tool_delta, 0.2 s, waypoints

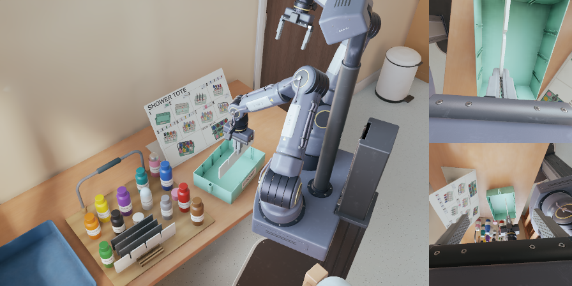R 302 942 1546, -24 92 -30, 77 0 -64, 110. L 86 1244 1232, -1 100 0, -82 0 57, 3. Base. Camera 1412, 0 70 72, 100 0 0

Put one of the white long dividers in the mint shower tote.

R500500500 L501500506500500500497 B500500500
